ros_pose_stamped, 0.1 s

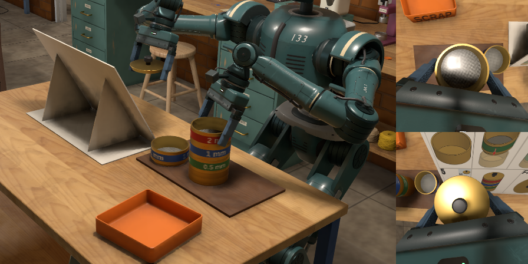R 463 -191 193, 40 10 -91, 26 -97 1, 102. L 500 119 134, 40 -10 -91, -24 -97 0, 110. Base. Camera 1450 1095 762, -62 -67 -42, -75 66 5
right_pose: {position: {x: 0.4633, y: -0.1908, z: 0.1926}, orientation: {x: -0.969, y: -0.130, z: -0.207, w: 0.023}}
right_gripper: {position: 0.1016}
left_pose: {position: {x: 0.5003, y: 0.1194, z: 0.1340}, orientation: {x: 0.970, y: -0.120, z: 0.210, w: 0.025}}
left_gripper: {position: 0.1100}
base: {forward: 0.0000, left: 0.0000, turn_left: 0.000}

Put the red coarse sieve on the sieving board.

right_pose: {position: {x: 0.4632, y: -0.1908, z: 0.1929}, orientation: {x: -0.969, y: -0.129, z: -0.207, w: 0.023}}
right_gripper: {position: 0.0917}
left_pose: {position: {x: 0.5003, y: 0.1194, z: 0.1347}, orientation: {x: 0.970, y: -0.120, z: 0.210, w: 0.025}}
left_gripper: {position: 0.0700}
base: {forward: -0.0001, left: 0.0000, turn_left: 0.000}
